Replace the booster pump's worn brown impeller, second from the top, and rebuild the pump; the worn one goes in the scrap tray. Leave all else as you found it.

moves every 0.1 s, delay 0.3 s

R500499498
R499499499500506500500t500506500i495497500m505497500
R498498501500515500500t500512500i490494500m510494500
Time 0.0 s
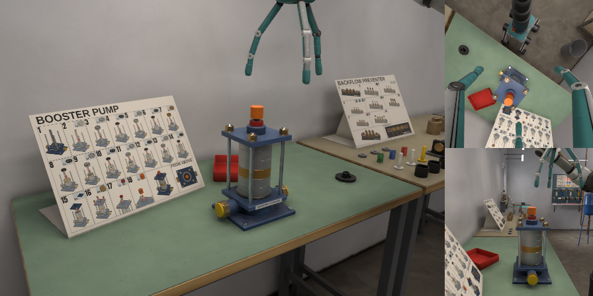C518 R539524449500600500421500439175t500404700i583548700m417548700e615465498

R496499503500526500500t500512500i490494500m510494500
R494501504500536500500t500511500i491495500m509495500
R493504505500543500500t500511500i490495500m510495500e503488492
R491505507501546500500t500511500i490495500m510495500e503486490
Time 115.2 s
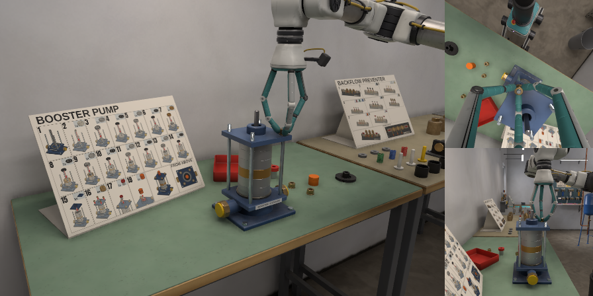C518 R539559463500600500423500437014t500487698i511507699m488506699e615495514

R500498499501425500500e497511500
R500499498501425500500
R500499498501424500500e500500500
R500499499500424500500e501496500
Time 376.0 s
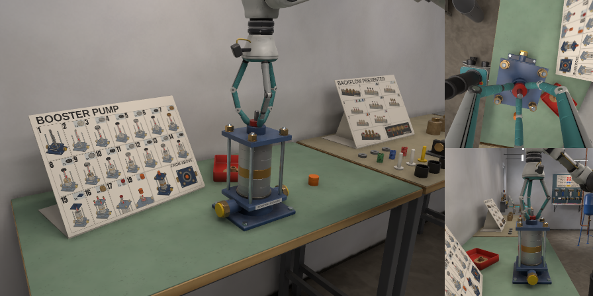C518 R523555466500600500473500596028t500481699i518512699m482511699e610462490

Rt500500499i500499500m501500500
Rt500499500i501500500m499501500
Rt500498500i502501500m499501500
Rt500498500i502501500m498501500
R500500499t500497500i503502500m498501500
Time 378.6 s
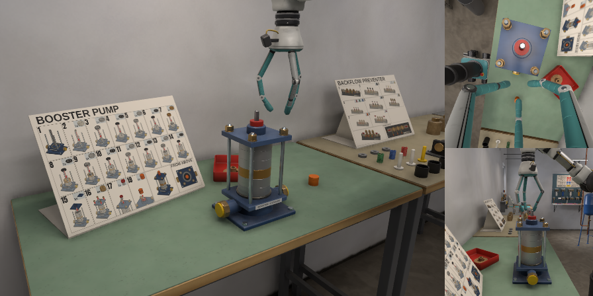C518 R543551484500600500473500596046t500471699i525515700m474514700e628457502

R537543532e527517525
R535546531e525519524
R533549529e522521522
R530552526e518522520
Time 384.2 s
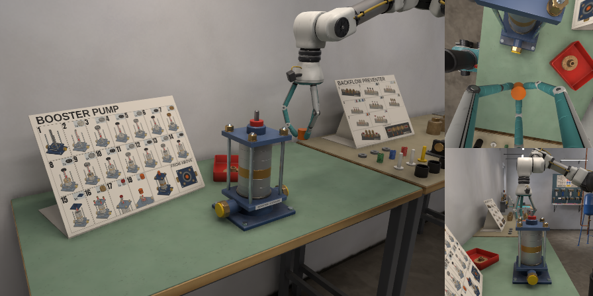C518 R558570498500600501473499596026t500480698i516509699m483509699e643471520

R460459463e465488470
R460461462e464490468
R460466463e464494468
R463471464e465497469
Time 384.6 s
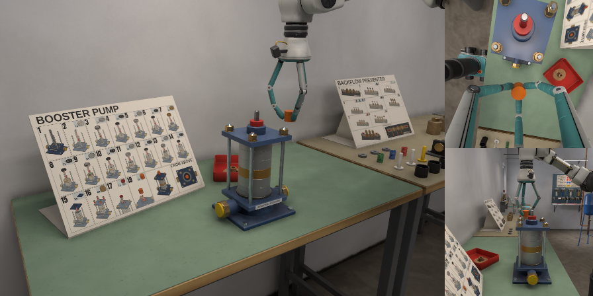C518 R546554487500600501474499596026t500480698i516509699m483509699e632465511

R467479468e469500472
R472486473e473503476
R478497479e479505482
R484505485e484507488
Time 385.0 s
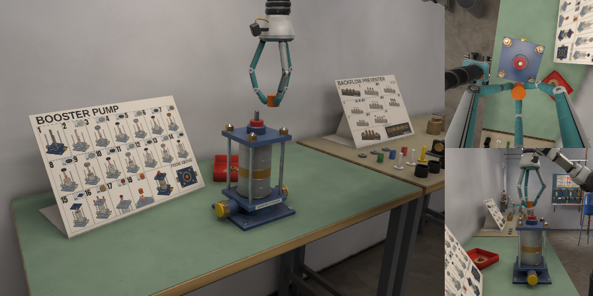C518 R532543475500600501474499596026t500480698i516509699m483509699e620462500

R491507491
R496504495
hold
hold
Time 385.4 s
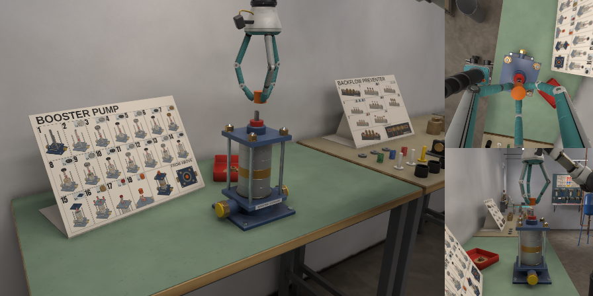C518 R524540467500600501473499596026t500480698i516509699m483509699e612463493

R500500499t500517495i477487490m523487491
R499503499t500527490i465480482m535480483
R499507499t500531488i461478479m539478480
R499508499
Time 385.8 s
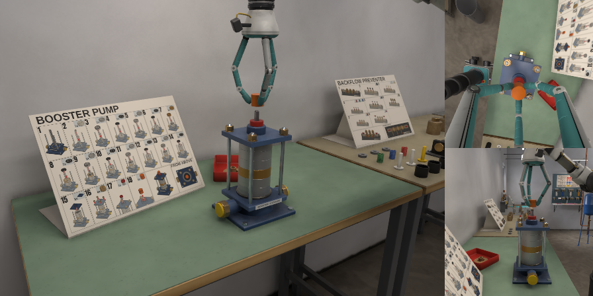C518 R523542466500600501474499596026t500480698i516509699m483509699e611463492

R500508499i461477479
R500507499
R501506498
R500504498
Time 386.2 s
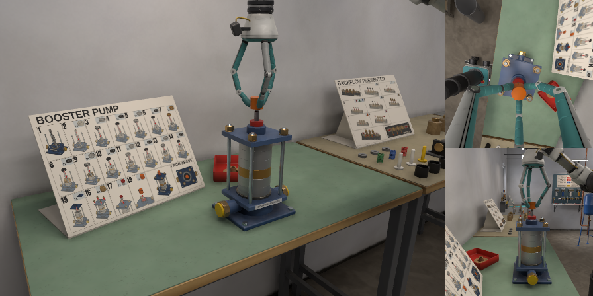C518 R522544466500600501473499596024t500481698i515509699m484510699e610464493

hold
hold
hold
R500502499
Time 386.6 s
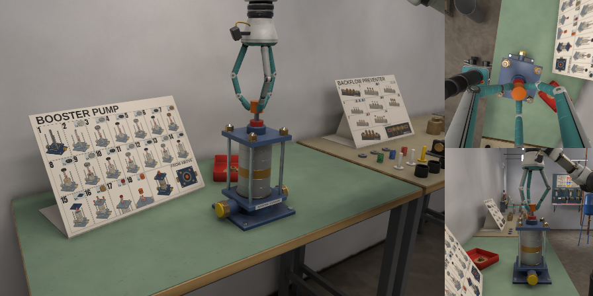C518 R522546466500600501473499596024t500481698i515509699m484510699e610465493

R500504499
R500506499
R500507499
R500509499
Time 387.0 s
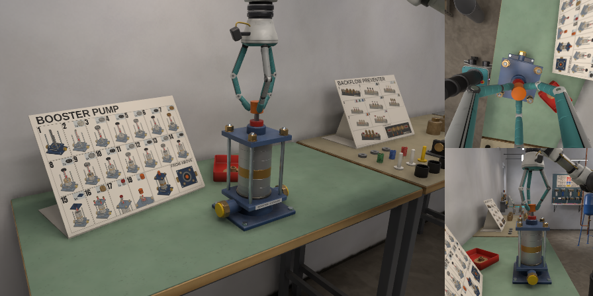C518 R523546466500600501473499596024t500481698i515509699m484510699e610465493

R500510499
R500509499
R500510499
R500512499
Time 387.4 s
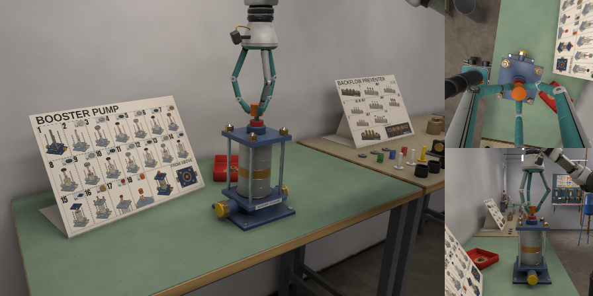C518 R523548466500600501473499596024t500481698i515509699m484510699e610466494

R500513499
hold
R500509499
hold
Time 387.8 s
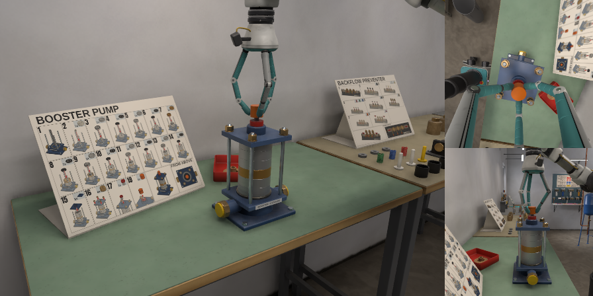C518 R523549466499600501474499596024t500481698i515509699m484510698e610466494

hold
R500506499
R500502499
R500499499
R500497499
R500496498
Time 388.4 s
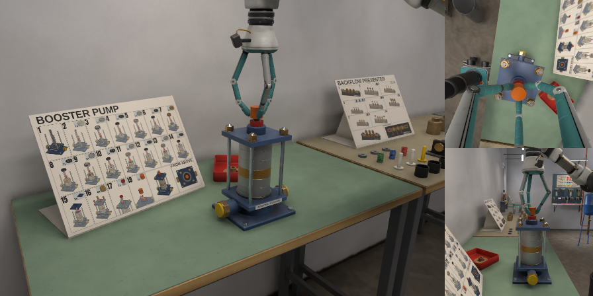C518 R523550466499600501474499596024t500481698i515509698m484510698e610467494

hold
hold
Rt500523492i470482486m530482486
Rt500508498i489494497m511494497
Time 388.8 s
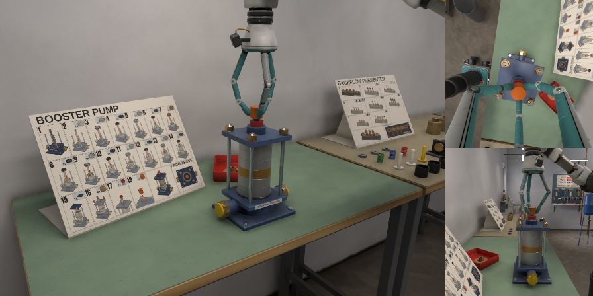C518 R523549466500600501474499596024t500481698i515509699m484510699e610467494

Rt500499500i501500500m499500500
R500498499t500499500i501501500m499501500
Rt500498499i501501499m499501499
Ri501501499m499501499
Rt500497500i503501500m498501500
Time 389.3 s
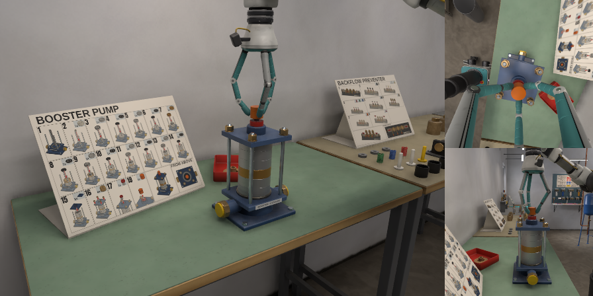C518 R523549466500600501474499596027t500480698i516510699m483510699e610466494

Rm498501500
R500498498i502501500m498501500
R500493498t500499501i503502500m497501500
R500486498499500500500t500499501i503502500e501495497
R501476499t500498501m498501501
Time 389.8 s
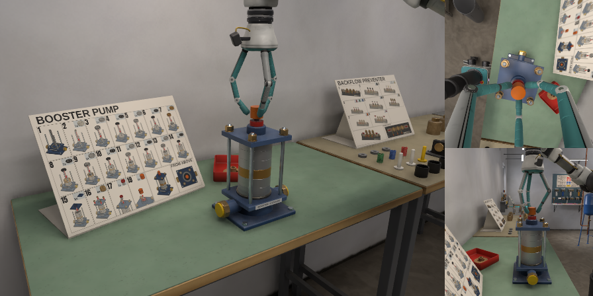C518 R522549466500600501474499596034t500476698i520511699m480512699e610466494

R502468499t500496501i504502501m497502501
R508462497t500491500i508505500m492505500
R515460496t500486500i512507500m488507500
R527465494t500483500i515508500m485509500e522479503
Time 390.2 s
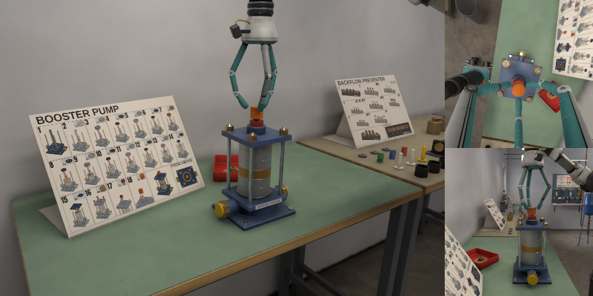C518 R523544466500600500474500596040t500474699i523513699m477513699e610465493

R539472492t500483500i515509500m485509500
R548480490t500484500i515508500m486508500
R554485489
R551489490i505503500
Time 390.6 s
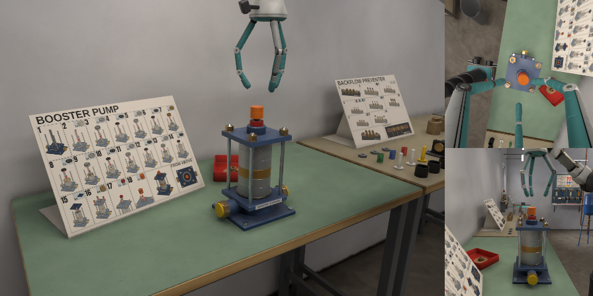C518 R528531465500600500473500596073t500457699i537521699m463521700e615459493

R546492491500500499500
R536494493
R527495494e520492504
R516496495
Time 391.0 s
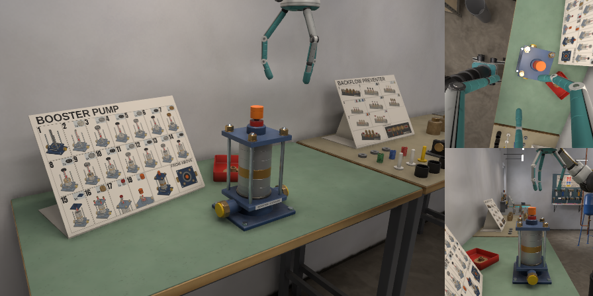C518 R546526462499600500473500596099t500444699i549528699m452528700e629452498

hold
hold
hold
hold
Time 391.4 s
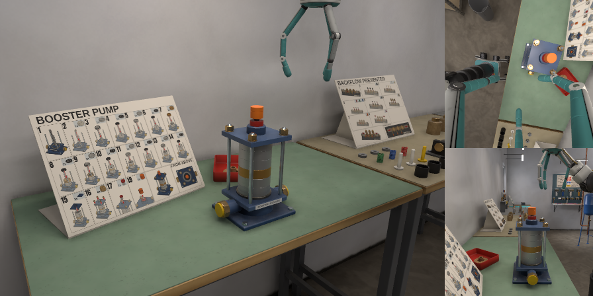C518 R555525461500600500473500596100t500444699i549528699m452528700e637449500

hold
hold
hold
hold
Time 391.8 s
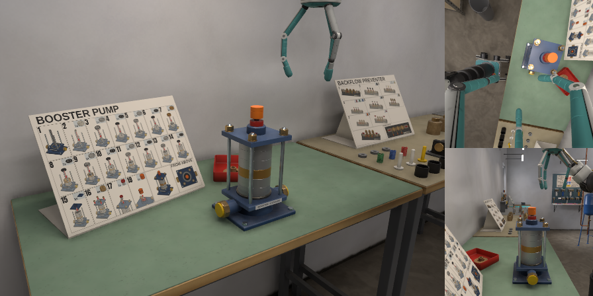C518 R555525461500600500474500596100t500444699i549528699m452528700e637449500

hold
hold
hold
hold
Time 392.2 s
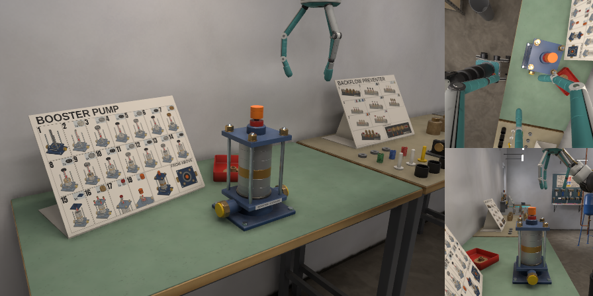C518 R555525461500600500474500596100t500444699i549528699m452528700e637449500

hold
hold
hold
hold
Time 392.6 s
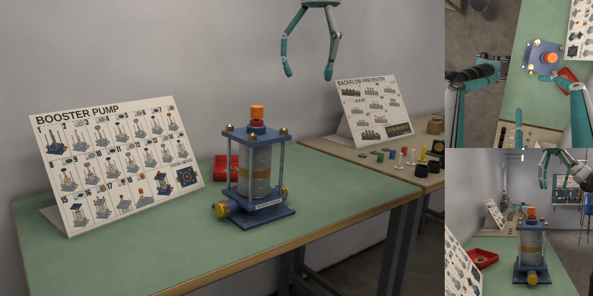C518 R555525461500600500473500596100t500444699i549528699m452528700e637449500

done
